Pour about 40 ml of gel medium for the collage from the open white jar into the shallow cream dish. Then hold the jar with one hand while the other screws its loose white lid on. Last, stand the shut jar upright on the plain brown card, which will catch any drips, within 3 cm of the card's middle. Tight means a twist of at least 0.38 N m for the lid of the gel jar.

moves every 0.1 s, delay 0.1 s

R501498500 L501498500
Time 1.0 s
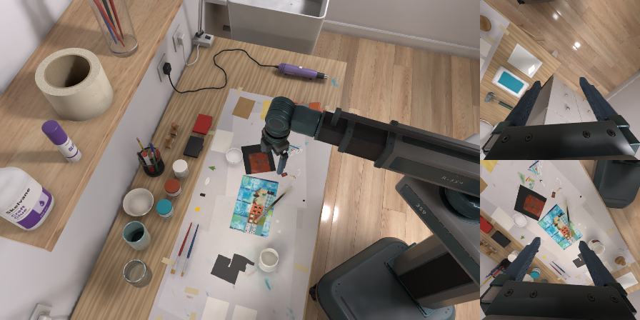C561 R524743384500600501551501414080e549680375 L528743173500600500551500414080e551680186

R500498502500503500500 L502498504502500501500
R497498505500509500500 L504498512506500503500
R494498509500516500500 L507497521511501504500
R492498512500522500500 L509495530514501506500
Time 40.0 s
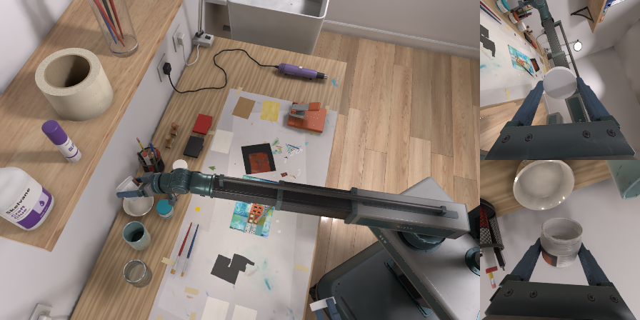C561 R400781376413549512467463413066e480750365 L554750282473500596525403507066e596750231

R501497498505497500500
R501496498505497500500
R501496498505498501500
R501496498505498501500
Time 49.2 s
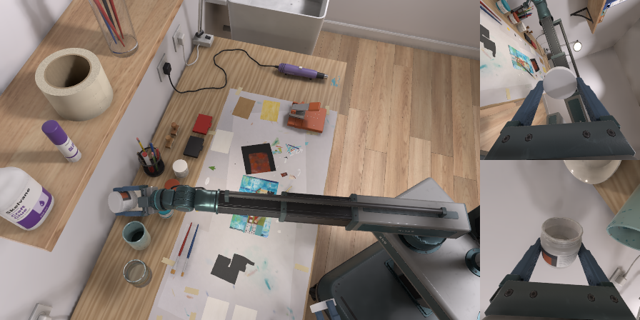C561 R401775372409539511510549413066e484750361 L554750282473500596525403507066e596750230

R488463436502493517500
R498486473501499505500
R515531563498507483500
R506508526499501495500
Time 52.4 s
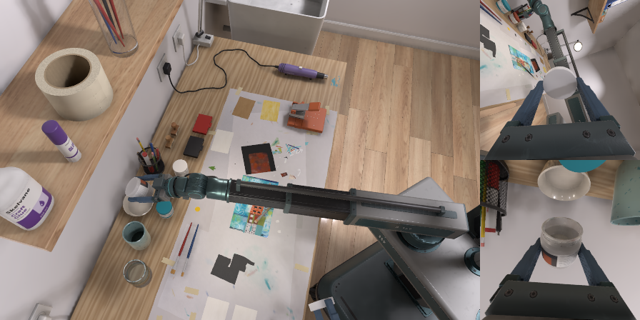C561 R421779371412545512486500401066e502750360 L554750282473500596525403507066e596750230

R438463508503500517500
R473492503501500504500
R562531491498499484500
R527503496500499496500
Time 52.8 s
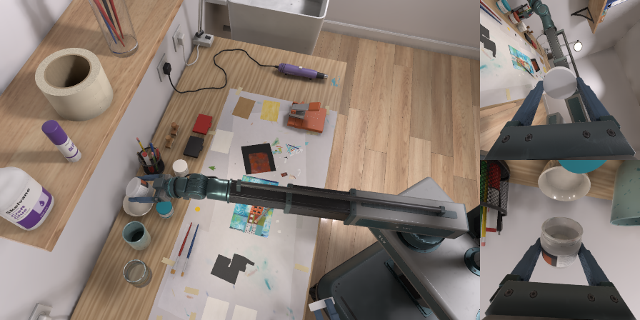C561 R421779371412545512487500401066e502750360 L554750282473500596525403507066e596750230

R426457510503500519500
R408457513503500521500
R458476506
R496488501501500504500
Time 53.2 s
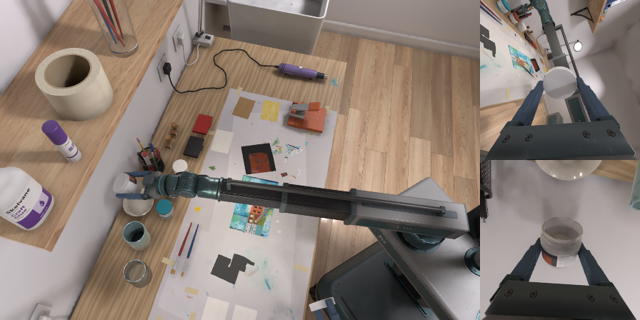C561 R399768374405527513487500401066e485750363 L554750282473500596525403507066e596750230

hold
hold
hold
hold
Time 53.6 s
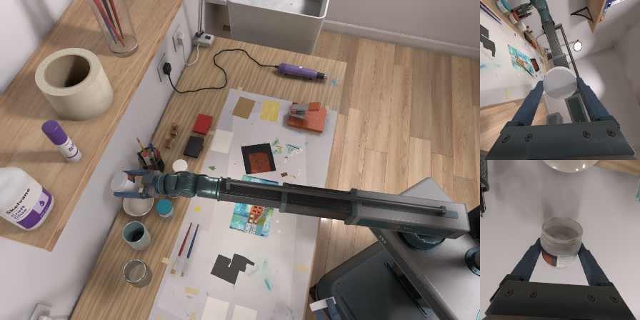C561 R399767374404526513487500401066e485750362 L554750282473500596525403507066e596750230

hold
R500498500
hold
hold
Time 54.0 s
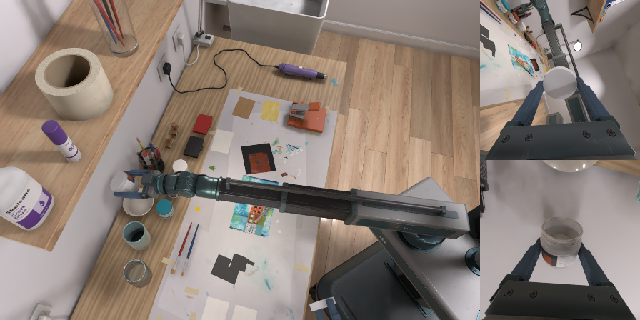C561 R399767374404526513487500401066e484750362 L554750282473500596525403507066e596750230

hold
R502498499499500500500
R501500499494502499500
R500504500489503498500
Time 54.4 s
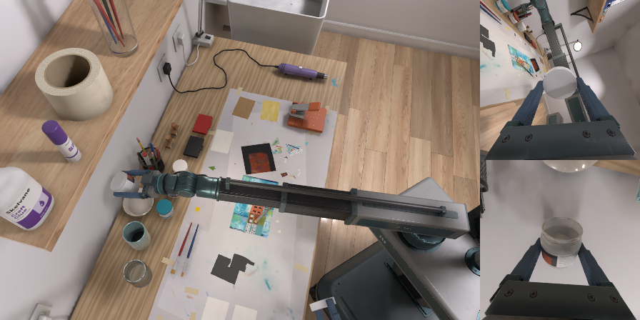C561 R399768374405527513486497401066e484750362 L554750282473500596525403507066e596750230

R499509500489503496500
R499515500490503493500
R500520499493502490500
R500523499497501488500
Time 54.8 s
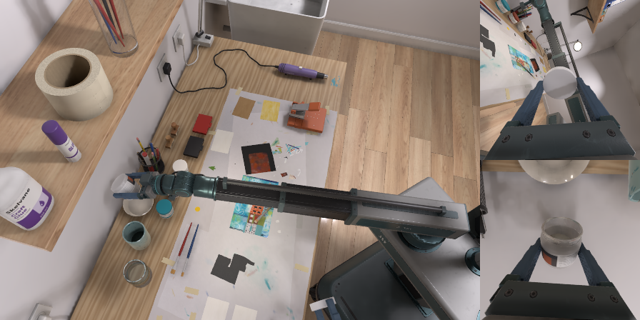C561 R398774374408538512481485403066e481750363 L554750282473500596525403507066e596750230

R501523500501498486500
R502523500505496486500
R504520500508494487500
R504516499510493488500
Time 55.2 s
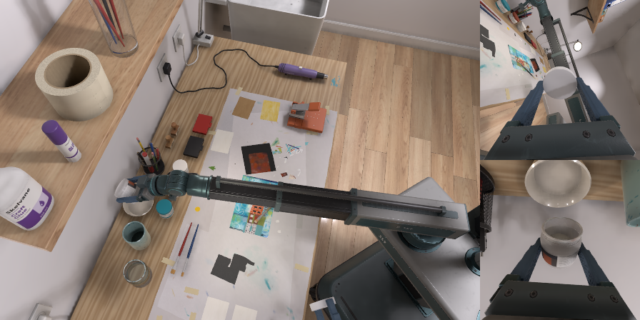C561 R398784374417554511483494402066e476750364 L554750282473500596525403507066e596750230

R504511499510492491500
R503506499510492494500
R502501500509493496500
R501499499508495498500
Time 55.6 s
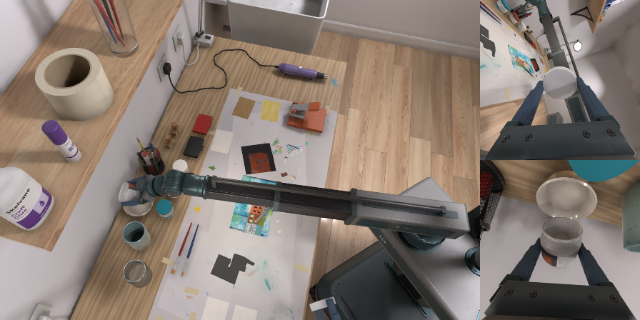C561 R399789374421561510494509401066e474750364 L554750282473500596525403507066e596750230

R501497499504497499500
R501497499501499500500
R501497500497502501500
R501497500494504501500
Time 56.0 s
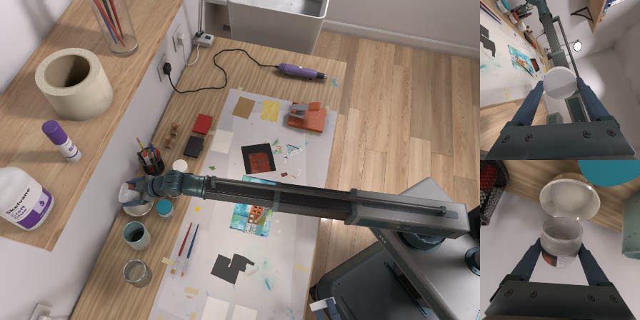C561 R399789374421561510496512401066e474750364 L554750282473500596525403507066e596750230

R502497500492506501500
R502497500490508502500
R501497500489509502500
R501497500489509502500
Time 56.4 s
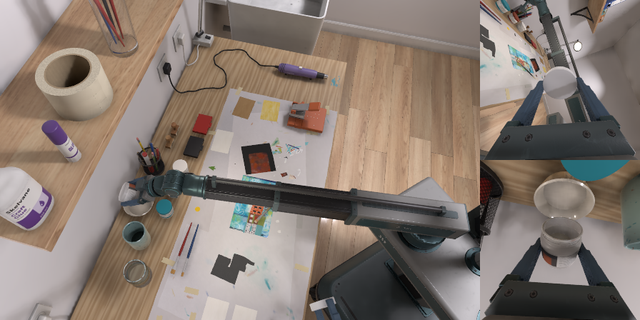C561 R399789374421561510485498401066e474750364 L554750282473500596525403507066e596750230

R501497500491507501500
R501497499493505501500
R501497499496503501500
hold
